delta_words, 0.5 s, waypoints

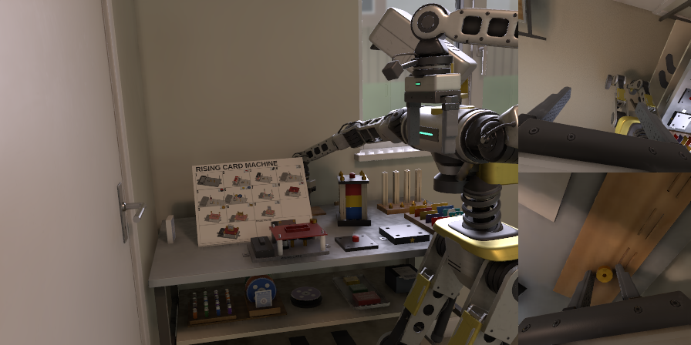R 159 509 1799, 0 100 0, -79 0 62, 38. L 306 114 791, 0 100 0, -14 0 99, 110. Base. Camera 1293, -1 19 98, 100 6 0

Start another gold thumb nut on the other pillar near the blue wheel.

R up 13 close 38 B500500500
